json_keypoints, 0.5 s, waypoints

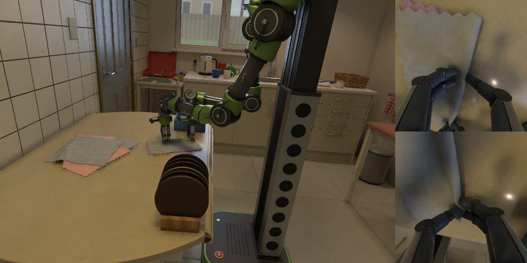R 358 -160 799, -2 9 -100, 25 -96 -9, 0, tips 0 -7 142, 12 7 145, -12 7 145. L 501 -105 800, -5 9 -99, 44 -89 -10, 14, tips 0 16 144, 12 -15 146, -12 -15 146. Base. Camera 273 1120 1342, 4 -93 -36, -100 -6 6
{"right": {"points": [360.8, -170.2, 918.7, 355.8, -150.2, 800.1, 360.8, -169.5, 798.3], "thumb": [0.0, -7.5, 142.5], "index": [11.5, 6.7, 144.9], "middle": [-11.5, 7.0, 144.7]}, "left": {"points": [506.3, -115.8, 919.5, 508.4, -120.0, 798.4, 493.5, -89.8, 801.8], "thumb": [0.0, 15.8, 144.4], "index": [11.5, -15.3, 145.6], "middle": [-11.5, -15.1, 145.8]}, "base": [0.0, 0.0, 0.000]}

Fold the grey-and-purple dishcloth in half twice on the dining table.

{"right": {"points": [360.8, -170.3, 918.8, 355.8, -150.2, 800.2, 360.8, -169.5, 798.4], "thumb": [0.0, 8.6, 133.5], "index": [11.5, -6.6, 138.7], "middle": [-11.5, -5.4, 139.3]}, "left": {"points": [508.0, -119.1, 921.8, 513.7, -130.7, 799.8, 491.6, -85.8, 804.9], "thumb": [0.0, 23.7, 145.4], "index": [11.5, -23.3, 146.6], "middle": [-11.5, -24.1, 146.8]}, "base": [-0.2, 0.0, 0.000]}
